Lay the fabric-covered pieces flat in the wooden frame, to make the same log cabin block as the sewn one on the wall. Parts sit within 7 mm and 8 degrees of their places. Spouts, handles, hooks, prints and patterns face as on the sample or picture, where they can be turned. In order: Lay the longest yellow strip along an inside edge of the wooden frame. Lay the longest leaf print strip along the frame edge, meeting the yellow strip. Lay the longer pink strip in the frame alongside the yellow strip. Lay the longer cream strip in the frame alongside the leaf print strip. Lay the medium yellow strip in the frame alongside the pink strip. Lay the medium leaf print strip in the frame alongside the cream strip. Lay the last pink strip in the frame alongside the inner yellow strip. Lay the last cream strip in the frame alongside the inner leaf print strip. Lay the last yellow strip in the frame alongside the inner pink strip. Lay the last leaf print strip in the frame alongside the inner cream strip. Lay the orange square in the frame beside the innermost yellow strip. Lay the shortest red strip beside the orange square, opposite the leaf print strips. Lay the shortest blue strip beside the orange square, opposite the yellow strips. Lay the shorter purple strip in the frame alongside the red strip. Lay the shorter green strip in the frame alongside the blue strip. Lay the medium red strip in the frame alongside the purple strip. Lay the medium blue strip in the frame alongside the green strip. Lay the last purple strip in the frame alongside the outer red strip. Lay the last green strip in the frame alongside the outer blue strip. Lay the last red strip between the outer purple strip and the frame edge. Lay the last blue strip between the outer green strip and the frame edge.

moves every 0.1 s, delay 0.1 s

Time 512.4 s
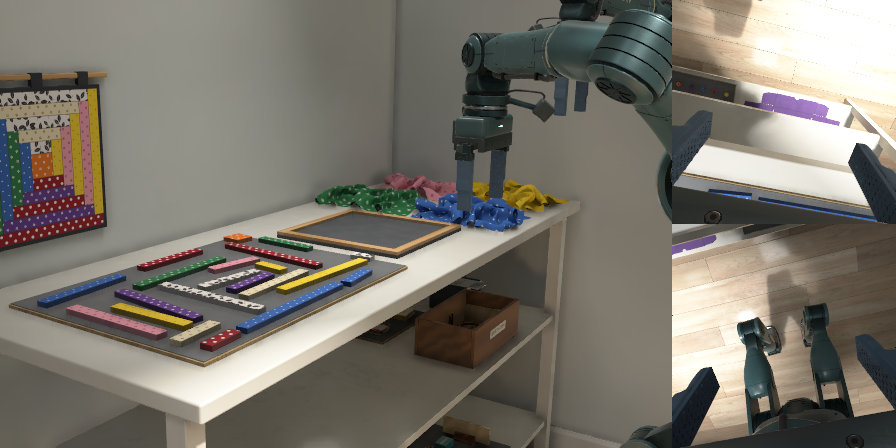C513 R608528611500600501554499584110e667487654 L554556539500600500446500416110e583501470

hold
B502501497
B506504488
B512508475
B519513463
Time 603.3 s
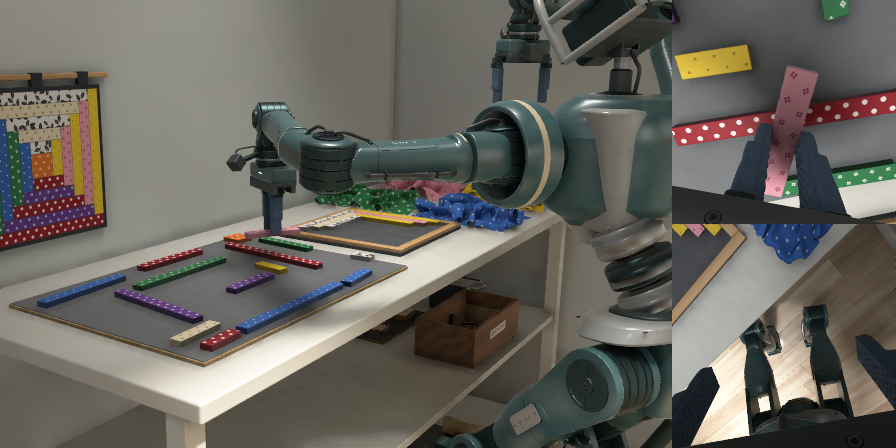C513 R599528673500600501589499546110e672487681 L474588624500600499458501591021e496544555

L538500540500519500500e491501529
L538500540500519500500
L538500541500519500500
L538501540500518499500
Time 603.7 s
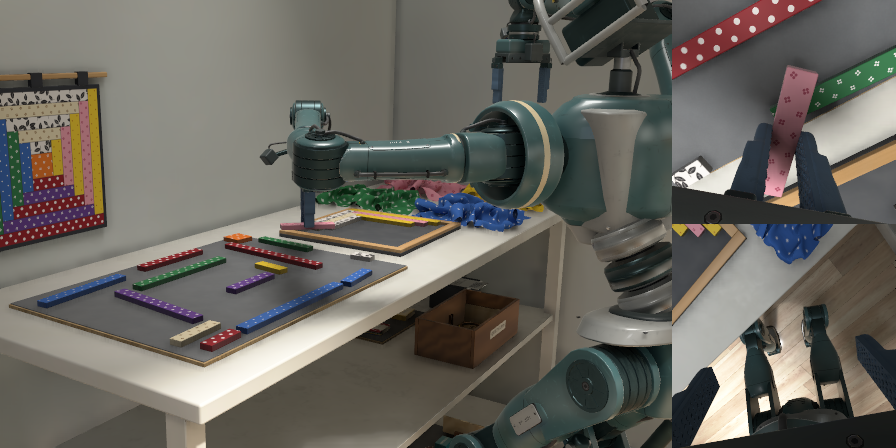C513 R599528673500600501589499546110e672487681 L488588638500600498481501598021e494544564

L538500541501518500500
L538500541501519500500
L538500541500519500500
L537500540500519500500
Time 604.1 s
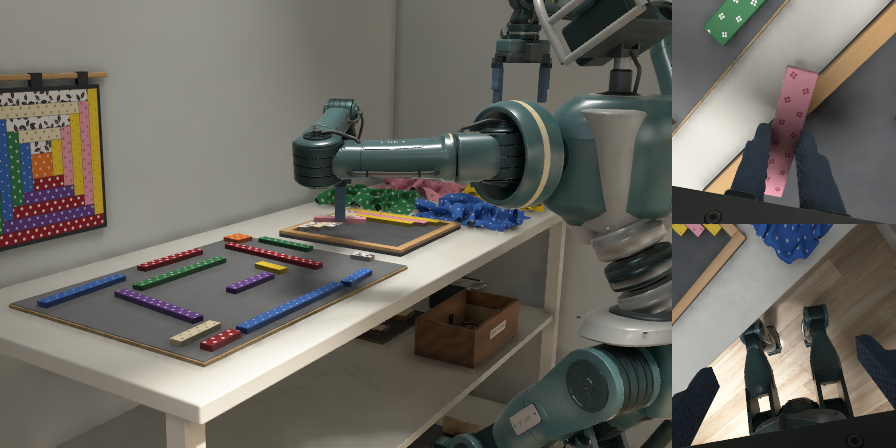C513 R599527673500600501589499546110e672487681 L507588657499600499511501599021e494546587

L537500540500519500500
L538500540501518499500
L537500540501518499500
L534499538501517500500
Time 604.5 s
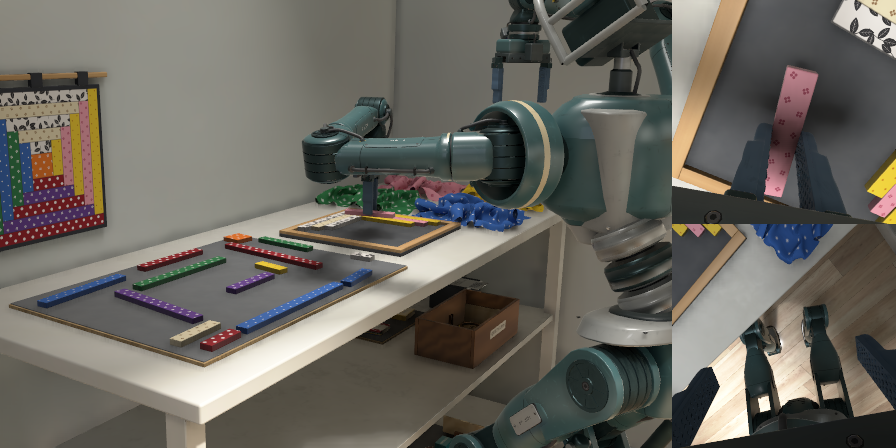C513 R599528673500600501589499546110e672487681 L523588673500600499537501593021e499547606

L528499531501514500500
L521500522500510500500
L511501511500505500500
L504500504
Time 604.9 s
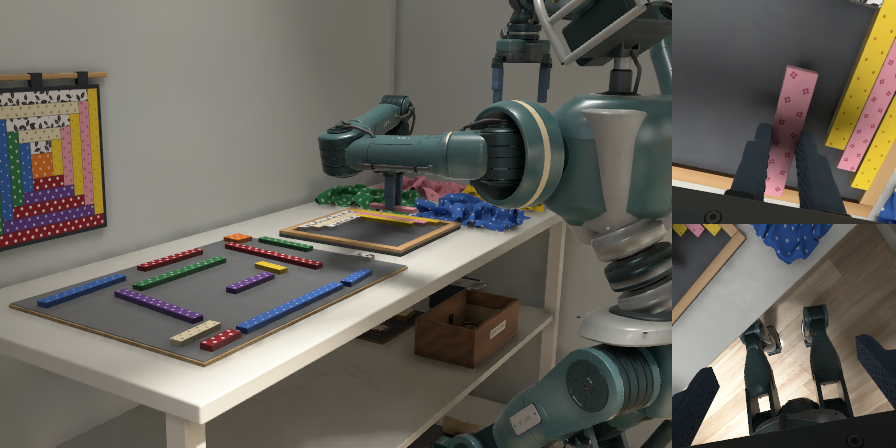C513 R599528673500600501589499546110e672487681 L534588683499600499553501585021e504547616

hold
hold
L497502504
L494505508
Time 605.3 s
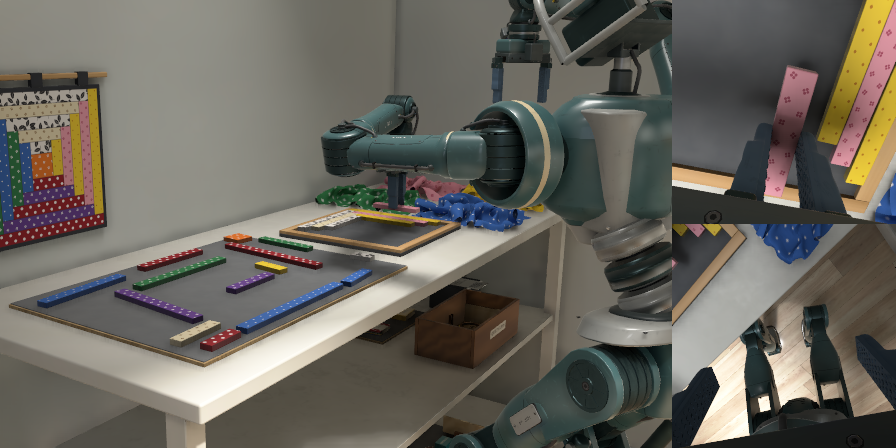C513 R599528673500600500589499546110e672487681 L535588684499600499554501584021e505547617

L490510515
L486513520
L484514522
L486514521
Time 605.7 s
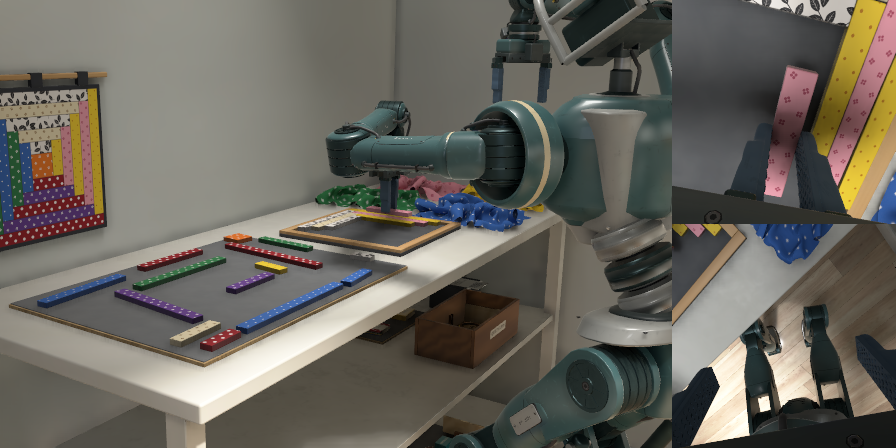C513 R599528673500600500589499546110e672487681 L530592691500600498554502584021e507548620

L490511516
L494509509
L497506504
L499506502
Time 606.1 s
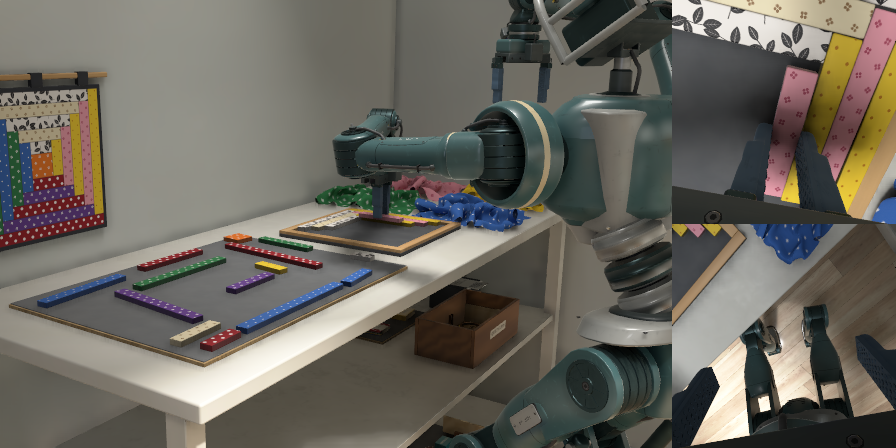C513 R599528673500600500589499546110e672487681 L527597697499600499554502584021e511549624

L500504503
L500503505
L500501505
L500500504
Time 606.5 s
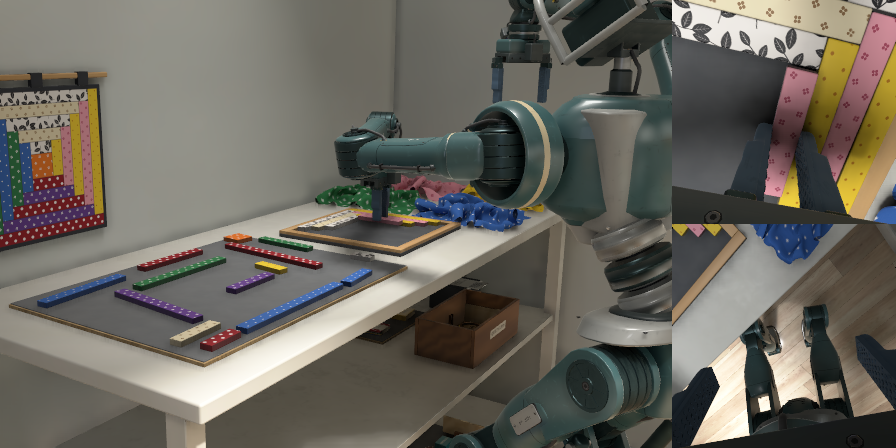C513 R599528673500600500589499546110e672487681 L527599698499600499554502584021e511550625

L500500503500500500500
L500500502500500500510
L500500501500500500505
hold
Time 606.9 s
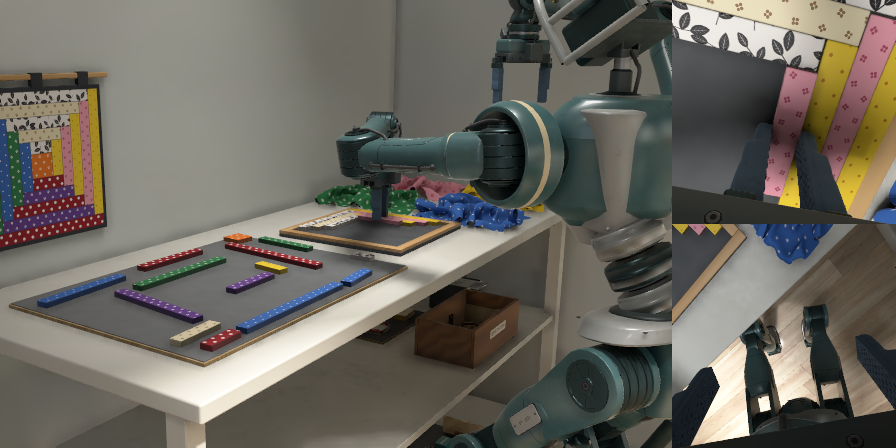C513 R599528673500600500589499546110e672487681 L527599699499600498553502585026e512550626

hold
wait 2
L500492499500500500504
L499483497500501500500
L494476485500504500500
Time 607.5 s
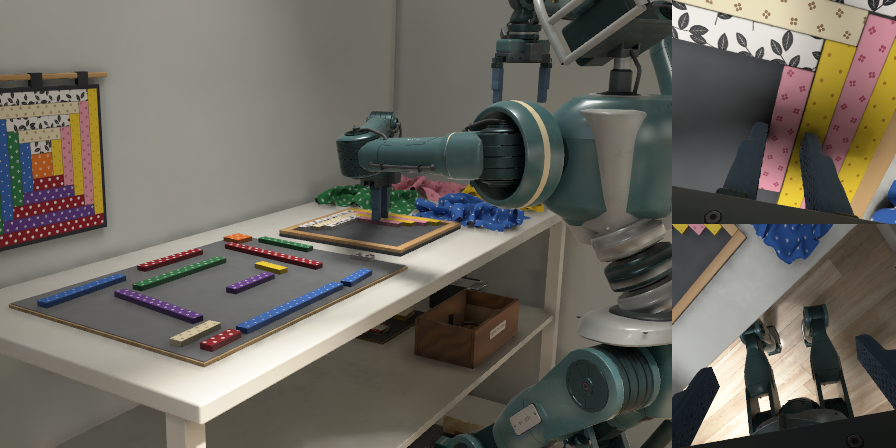C513 R599528673500600500589499546110e672487681 L527598699499600498553502585030e512549626

L488477470500508500500
L483485455500511500500
L480493448500513500500
L479498445500513500500
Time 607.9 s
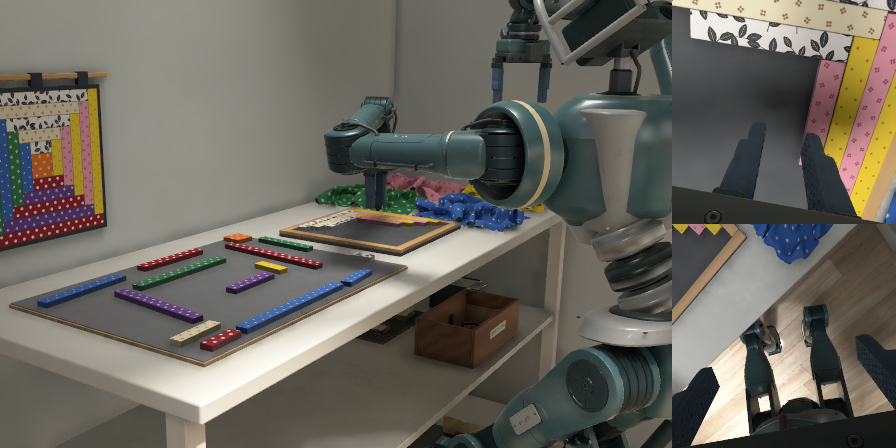C513 R599528673500600500589500546110e672487681 L521589686499600499563502577030e502546611

L479500444500513499500e480499445
L479501444499513499500e484496442
L479501444499514500500e489498442
L479500444500514500500e494499443
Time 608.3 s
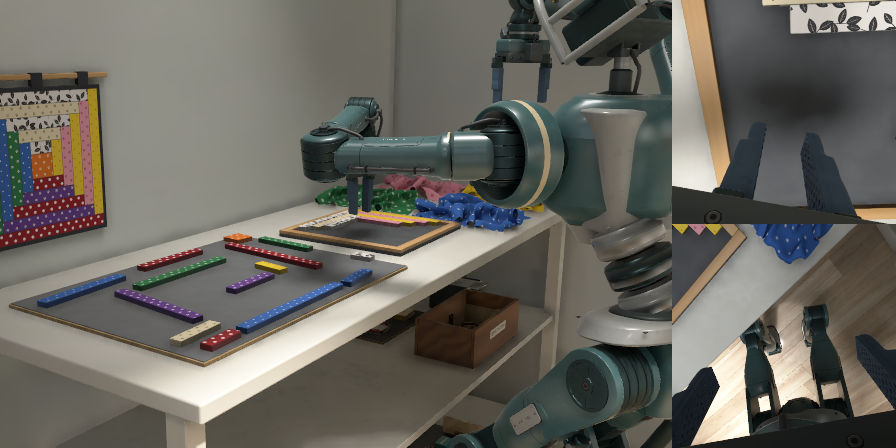C513 R599528673500600500589500546110e672487681 L511588663499600499577501564030e494546588

L479500444500513500500e498496440
L478501445500513500500
L479500445499513500500
L479500445499513500500
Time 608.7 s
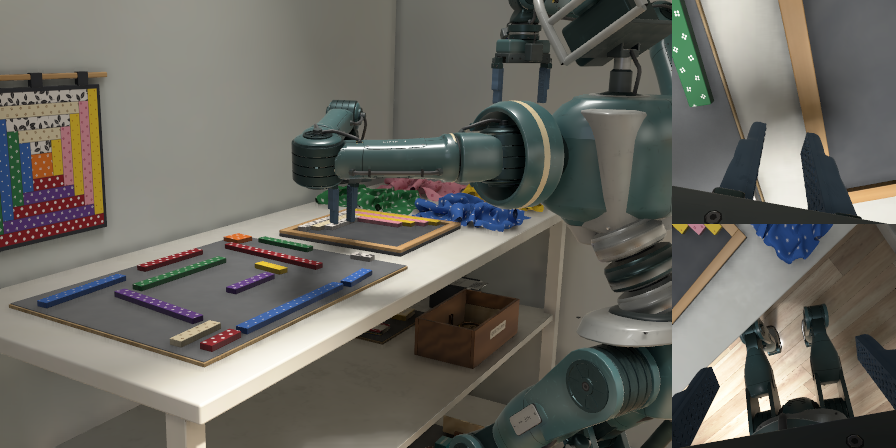C513 R599528673500600500589499546110e672487681 L501589640499600500588501548030e494544563

L479500445500513500500
L478500445500513500500
L478500445499514500500
L479500445499514500500
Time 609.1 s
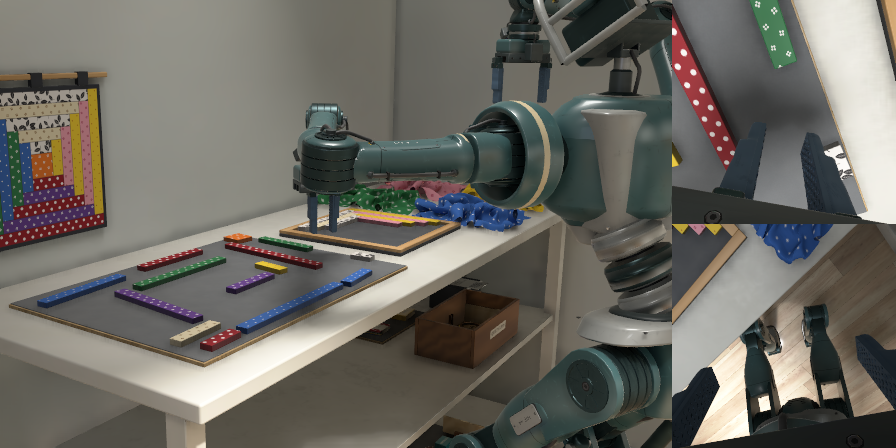C513 R599528673500600500589499546110e672487681 L493588621499600500594501533030e499542546

L479500445500514500500
L479500445500513500500
L478500445500513500500
L478500446499513500500e527497472
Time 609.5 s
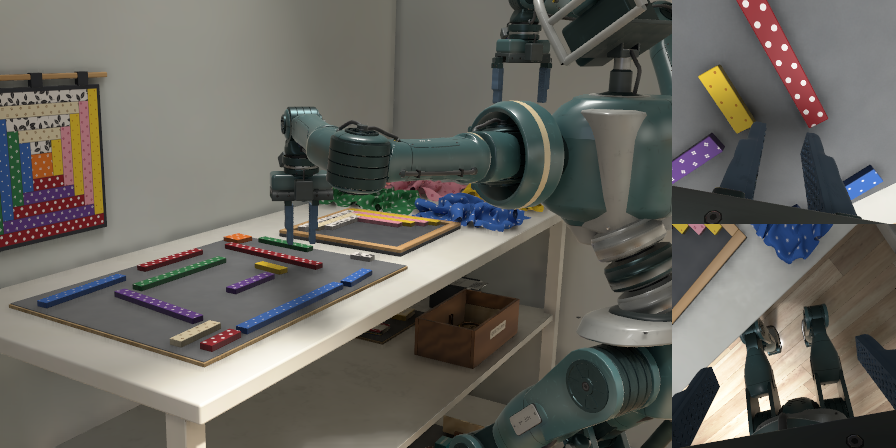C513 R599528673500600500589499546110e672487681 L482589595500600500599500512030e513538524

L478500445499514500500
L479501445500514500500
L478501445500514500500
L478500445499514501500
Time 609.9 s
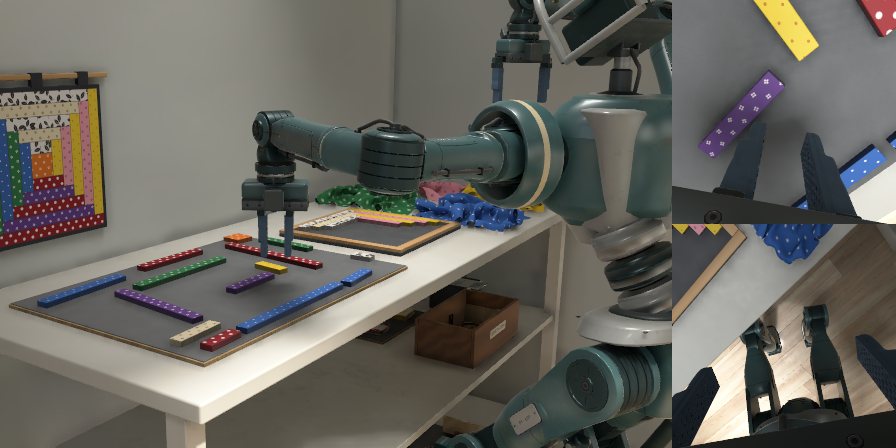C513 R599528673500600500589499546110e672487681 L473589575500600500600500495030e521537516

L478499445499513501500e513501491
L479500445499513500500e512502492
L479500445500514500500e508501495
L478500445500514500500e503501498
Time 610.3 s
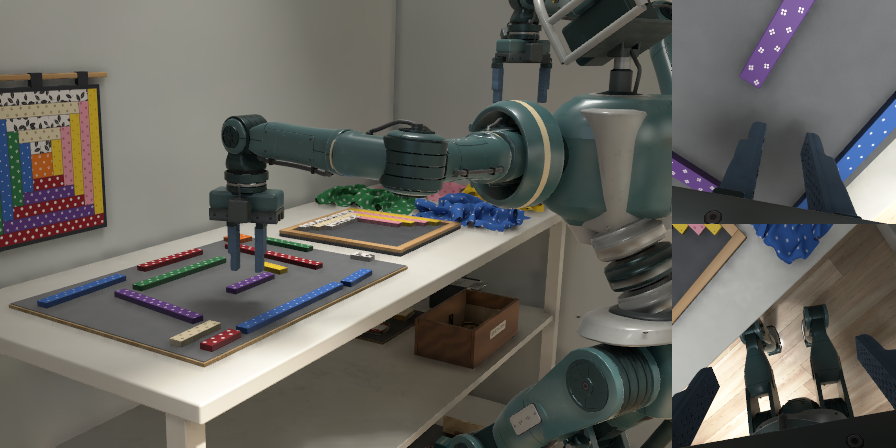C513 R599527673500600500589499546110e672487681 L463589550500600499597499474030e528537511

L478500445499514501500
L478500446499513501500
L479500448499513501500
L483500458499511500500
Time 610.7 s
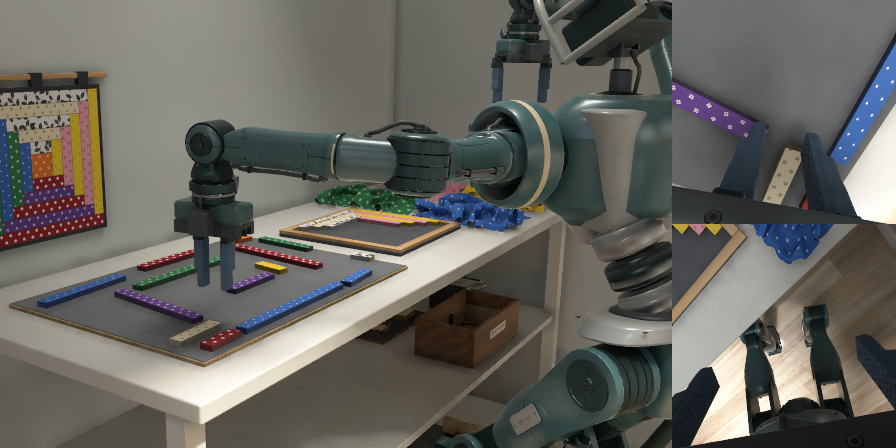C513 R599527673500600500589500546110e672487681 L453589527500600500590500457030e526537512

L488500470499508500500
L493500485
L497500495
hold
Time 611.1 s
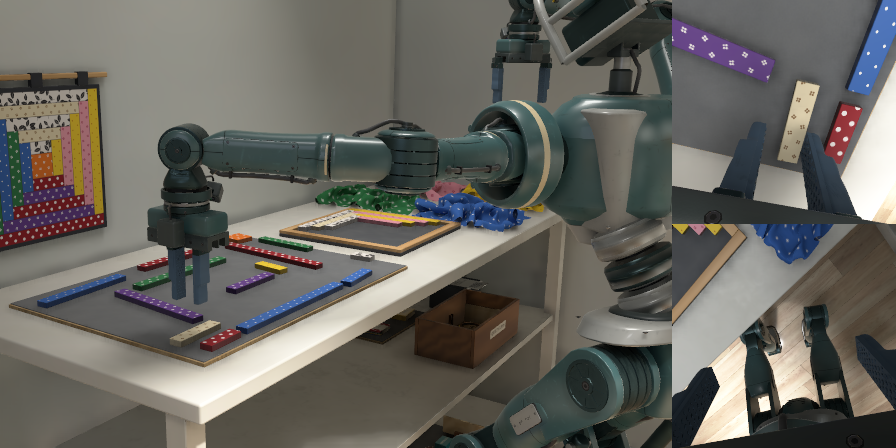C513 R599528673500600500589499546110e672487681 L448589517501600499586499448030e524536514

hold
L501503500
L502507498
L504512497
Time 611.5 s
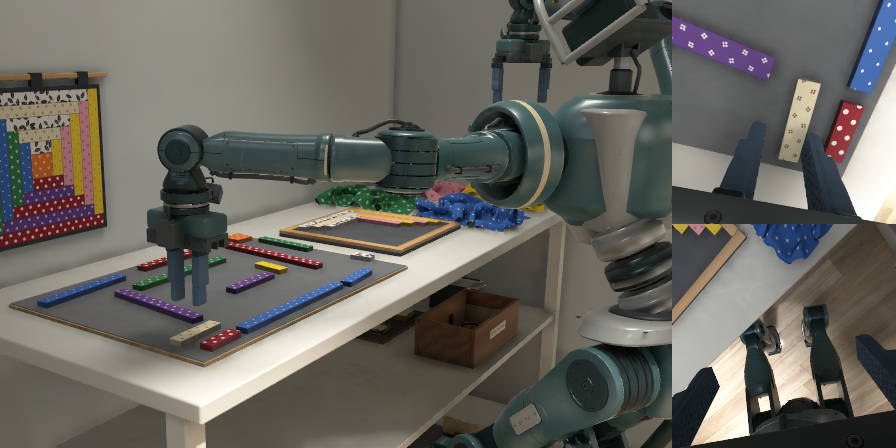C513 R599528673500600500589499546110e672487681 L449590516500600499586499448030e524537514

L505517496e506508496
L505519496500500501500
L505518496
L503514497
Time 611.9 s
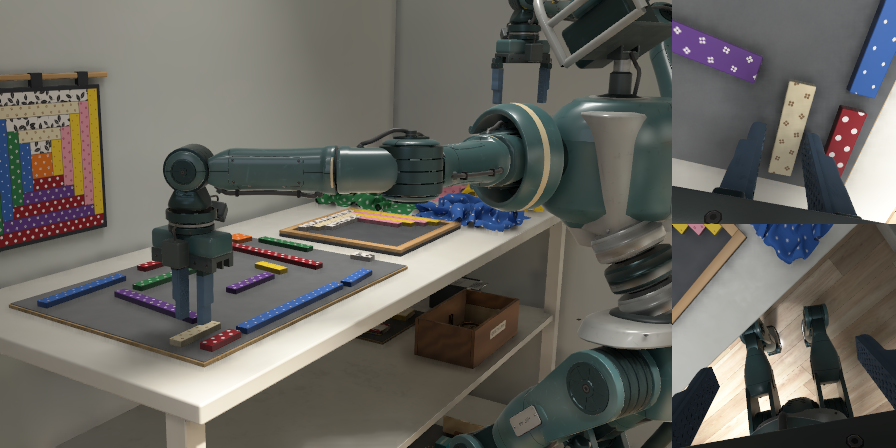C513 R599528673500600500589499546110e672487681 L450596515499600499586500448030e526539512

L501510499
L500505500
hold
hold
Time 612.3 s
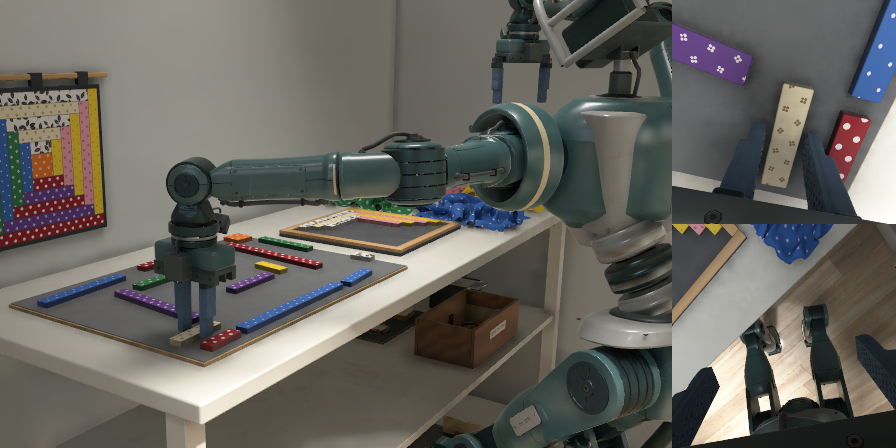C513 R599527673500600500589499546110e672487681 L451600514499600499586500448030e527540512

L500500500500500500487
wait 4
L500500500500500500495
hold
hold
L500491500
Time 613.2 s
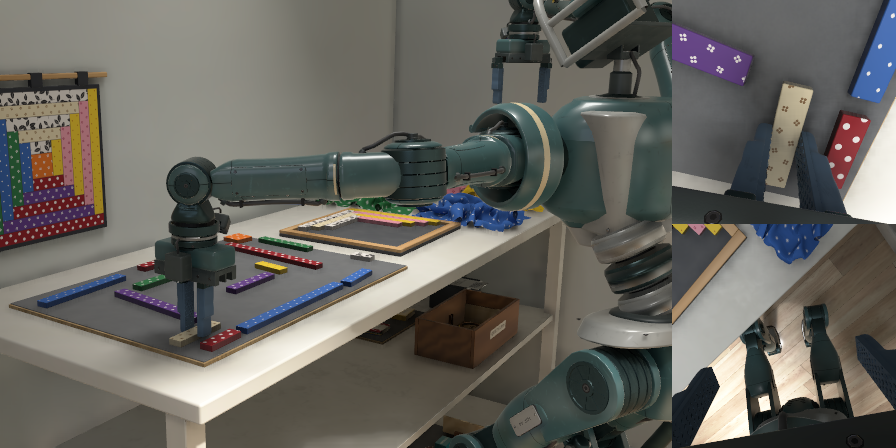C513 R599528673500600500589499546110e672487681 L451600514499600499586500448021e527540512

L500482502
L505475514
L510473528
L515480542
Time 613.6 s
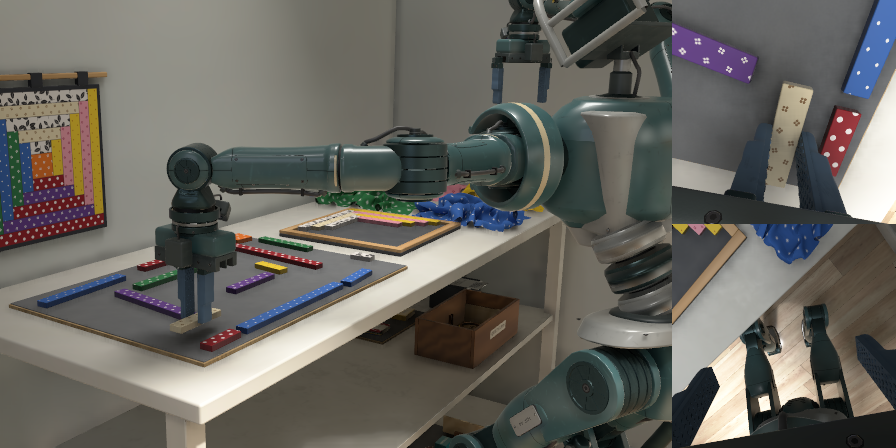C513 R599528673500600500589499546110e672487681 L452594516499600499586500448021e528538511

L517490551e505498497
L518497556e501502499
L519500556e498501501
L520500556501501499500e495500503
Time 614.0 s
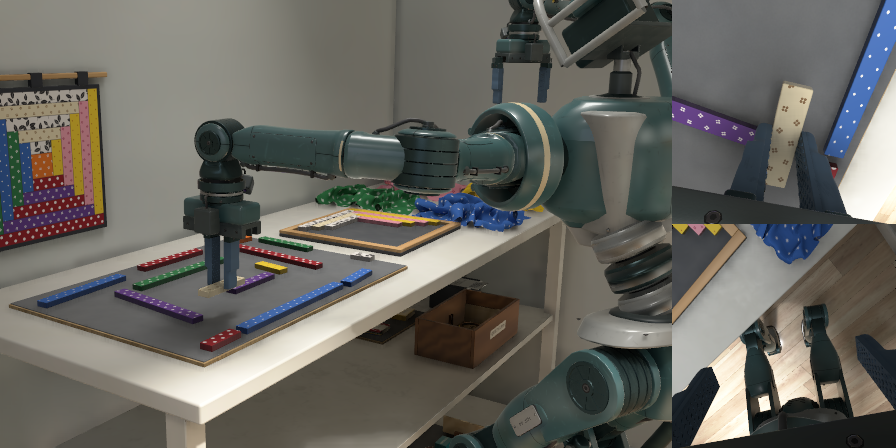C513 R599528673500600500589499546110e672487681 L459588535499600498586500448021e530536510

L519500557e491502505
L519500557
L519501557
L519501556
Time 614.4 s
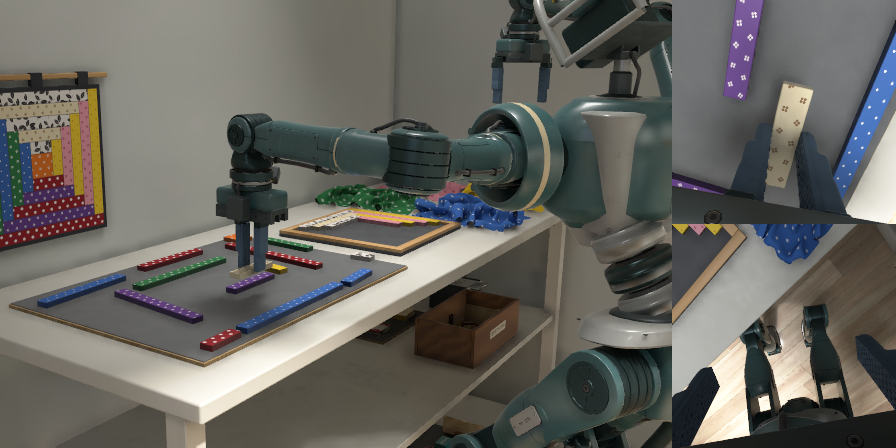C513 R599527673500600501589499546110e672487681 L468588559499600499585500448021e527536512

L519500556
L519500556e475506519
L518500555e472509524
L518500556
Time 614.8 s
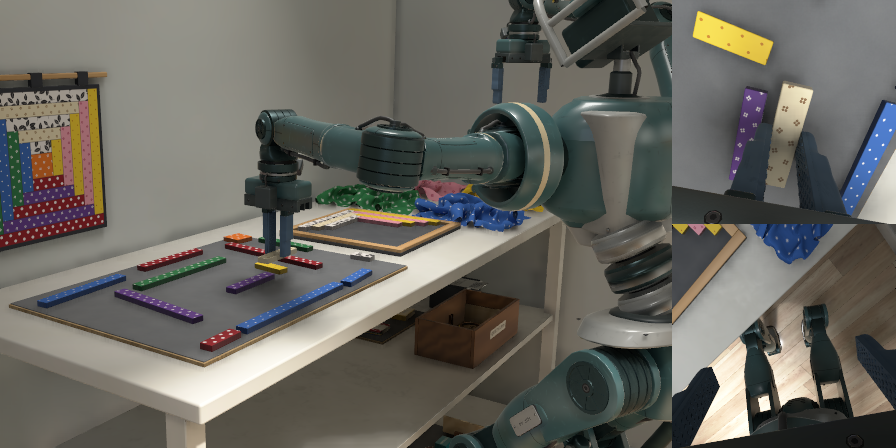C513 R599527673500600501589499546110e672487681 L476588582499600499585500448021e518537519

L518500556500501500500
L519500556
L518500556
L518500555
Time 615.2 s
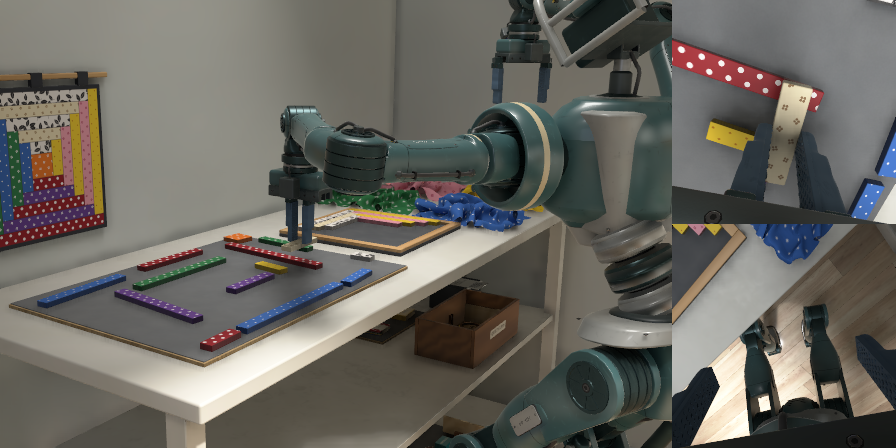C513 R599528673500600501589499546110e672487681 L486588608499600499585500447021e503541538

L518500556
L519500556
L518500556
L518500556
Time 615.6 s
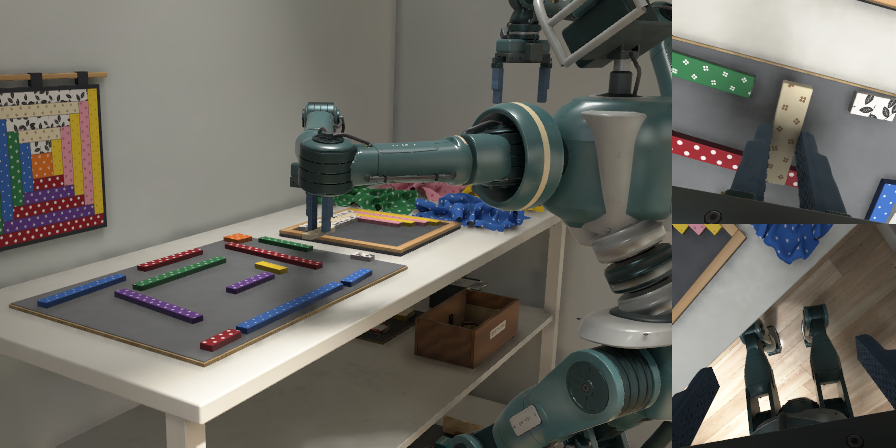C513 R599528673500600501589499546110e672487681 L493588628499600499585500447021e496545554

L518500556501501499500
L519500556e496502557
L518500556e500500556
L518499557e505501558
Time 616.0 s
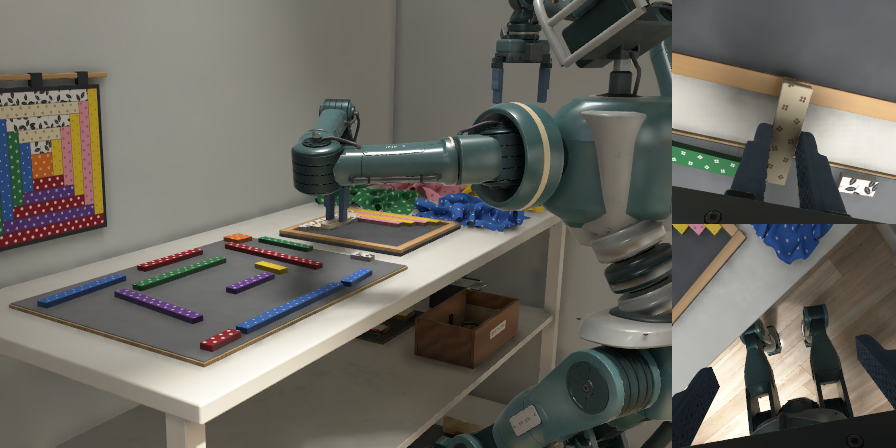C513 R599528673500600501589499546110e672488680 L503588654500600499584500446021e494548584

L518499556
L518500555
L517501552
L514500543
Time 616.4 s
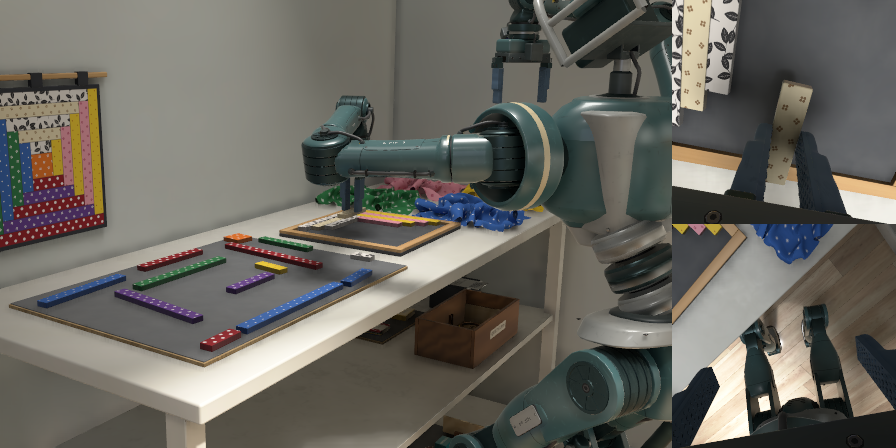C513 R599528673500600501589499546110e672487681 L510588674500600499584500446021e498548601

L510500531
L505500516
L501500506
hold
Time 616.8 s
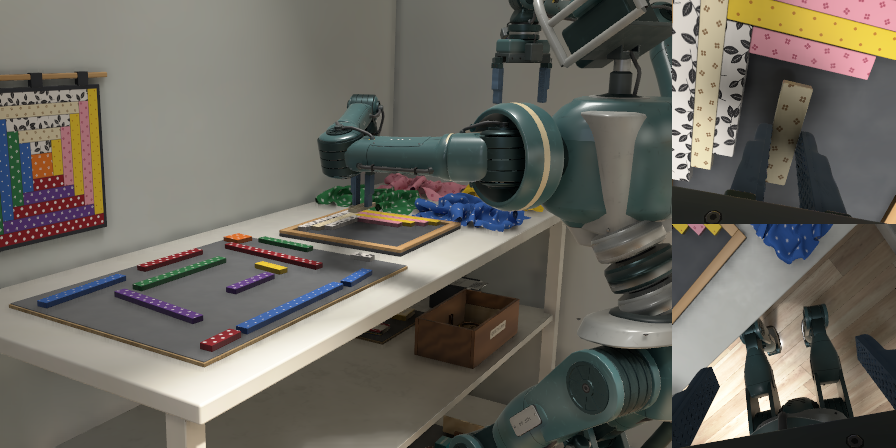C513 R599528673500600500589499546110e672487681 L516588687499600499584500446021e504547615

hold
L497504502
L494508505
L489514508499500500500
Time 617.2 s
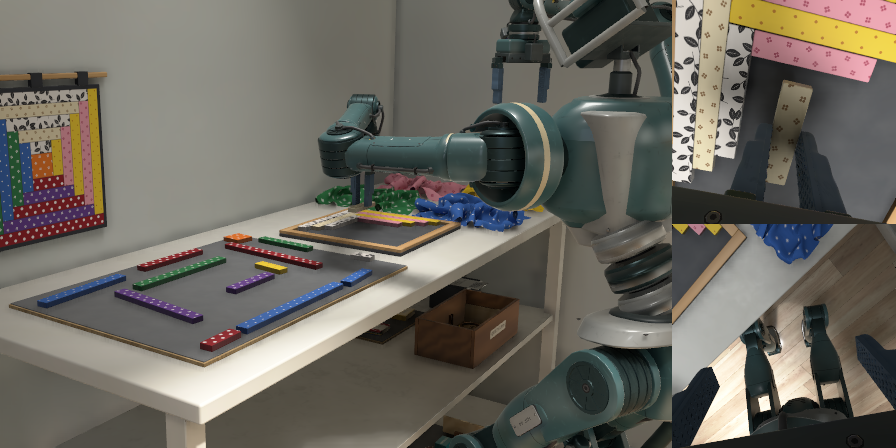C513 R599527673500600501589499546110e672487681 L515589688499600499584500446021e504548615

L487517509
L489515508
L493511505
L497510502
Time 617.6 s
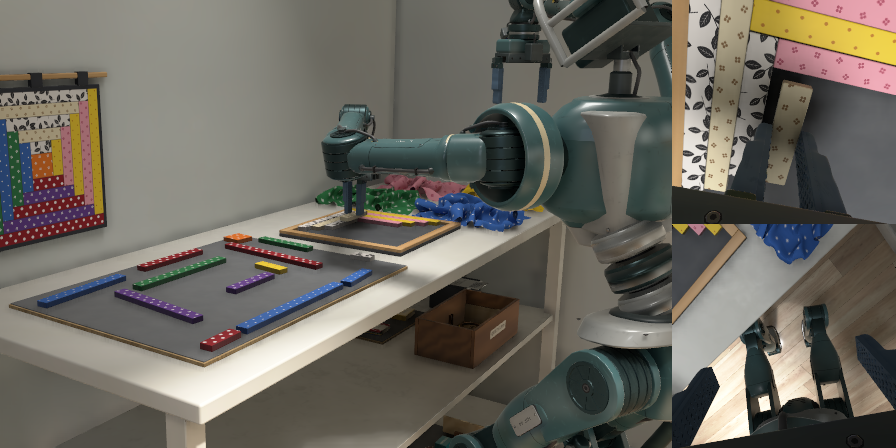C513 R599528673500600500589499546110e672487681 L511595691499600498584500446021e506549617

L499510501
L500507502
L500504504
L499501504
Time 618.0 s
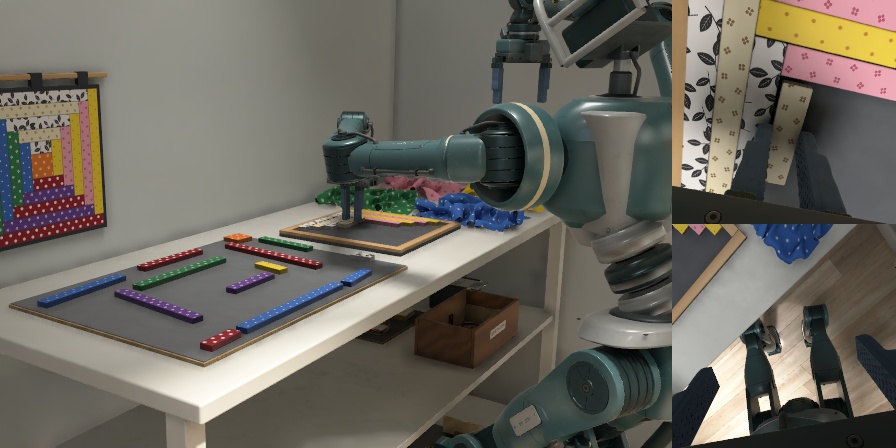C513 R599528673500600500589499546110e672487681 L510598692499600499584500446021e506551618

L499500503
hold
L500500501500500501510
L500500501500500501505
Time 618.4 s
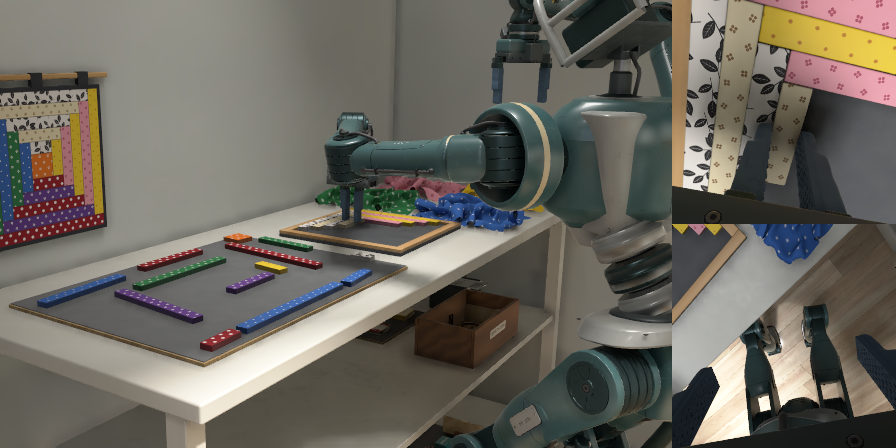C513 R599527673500600500589499546110e672487681 L510599693499600498584500446021e507551619

hold
hold
hold
hold
L499492500500500500504
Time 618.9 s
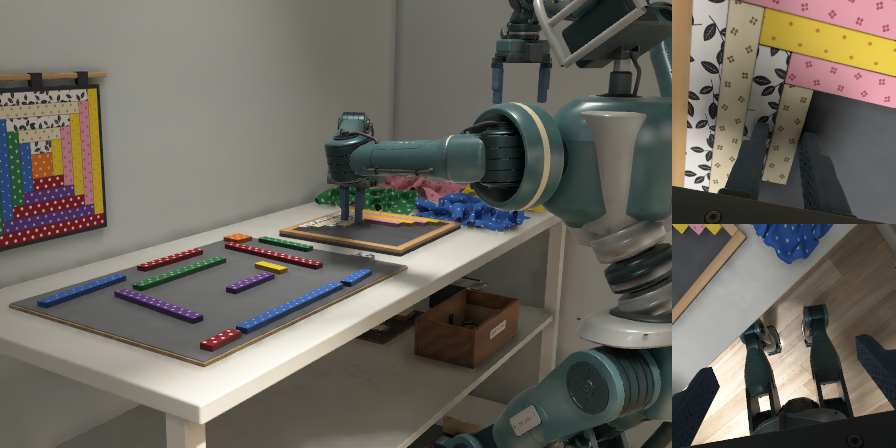C513 R599528673500600500589499546110e672487681 L510599694498600498584501446026e507551619

L499484498500499500500
L496477488501495500500
L492477477500489500500
L486483465500484499500
